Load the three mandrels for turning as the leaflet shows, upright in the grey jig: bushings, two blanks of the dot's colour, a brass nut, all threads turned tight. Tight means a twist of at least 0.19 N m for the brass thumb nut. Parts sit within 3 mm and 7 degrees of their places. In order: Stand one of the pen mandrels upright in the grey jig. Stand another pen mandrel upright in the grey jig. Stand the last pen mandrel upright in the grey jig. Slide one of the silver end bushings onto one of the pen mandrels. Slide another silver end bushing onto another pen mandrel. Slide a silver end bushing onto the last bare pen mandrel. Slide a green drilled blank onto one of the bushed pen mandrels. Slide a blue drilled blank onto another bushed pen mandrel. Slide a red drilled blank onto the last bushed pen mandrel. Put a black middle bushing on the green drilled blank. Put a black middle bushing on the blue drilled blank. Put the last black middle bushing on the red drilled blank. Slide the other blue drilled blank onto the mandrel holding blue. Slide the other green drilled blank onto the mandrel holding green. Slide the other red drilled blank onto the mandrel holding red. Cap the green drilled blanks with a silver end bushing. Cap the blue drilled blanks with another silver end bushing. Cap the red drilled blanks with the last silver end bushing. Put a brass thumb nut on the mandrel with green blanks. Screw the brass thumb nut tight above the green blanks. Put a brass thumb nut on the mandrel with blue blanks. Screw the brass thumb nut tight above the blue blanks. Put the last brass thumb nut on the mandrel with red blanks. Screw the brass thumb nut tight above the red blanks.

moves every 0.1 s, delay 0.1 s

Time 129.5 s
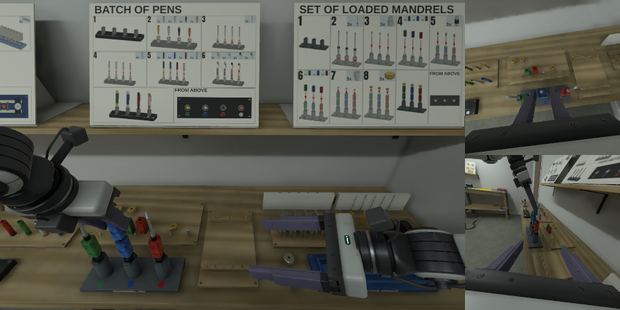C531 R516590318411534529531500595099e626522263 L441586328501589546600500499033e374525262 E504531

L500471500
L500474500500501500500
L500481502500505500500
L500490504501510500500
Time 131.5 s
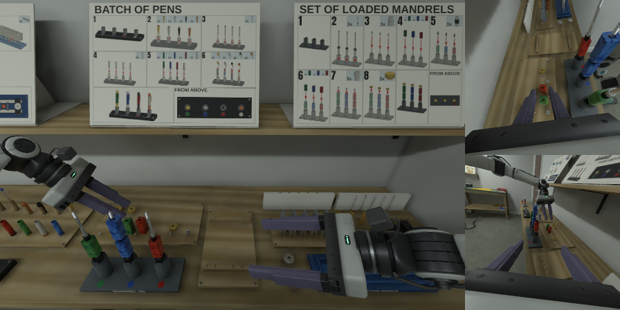C531 R516590318411534530531500595099e626522263 L427609358561579512510508401033e381540276 E504531

L498511501502507500500
L499505501
hold
hold
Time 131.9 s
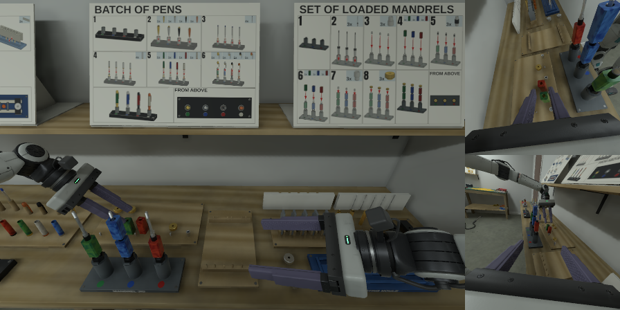C531 R516590318411534529531500595099e626522263 L426614359562578507498510401033e385544281 E504531

hold
hold
L499505500497500501500
L499510500493500501500
L500513500493500500500
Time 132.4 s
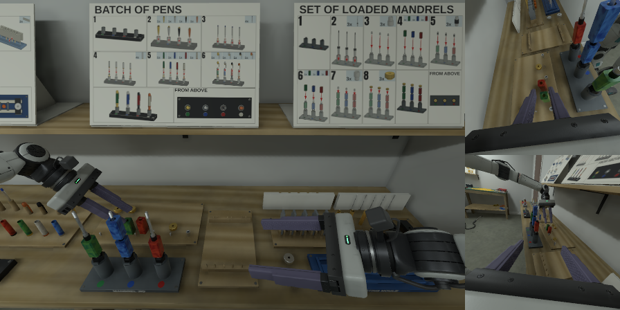C531 R516589318411534529531500595099e626522263 L425615359562579506499509400033e386544282 E504531

L501513500494500500500e515505512
L500513500e511505509
L500513500499500500478e506507504
L500509500e503504503
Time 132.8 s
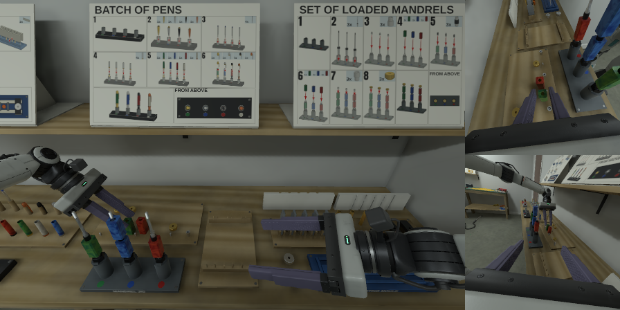C531 R516590318411534529531500595099e626522263 L426621359562579499499500400033e392547287 E504531

hold
hold
hold
hold
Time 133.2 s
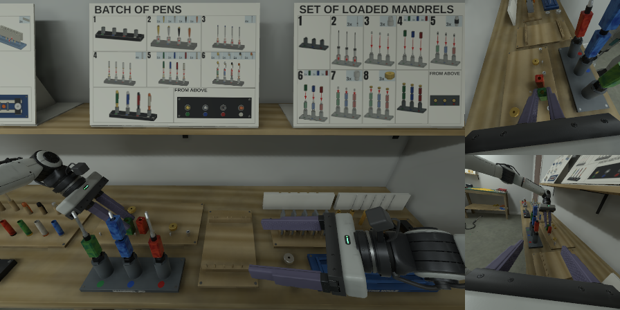C531 R516589318411534529531500595099e626522263 L426623359562579499499500400021e393548288 E504531

L500489499
L500477496
L499468486
L498463476500500499500
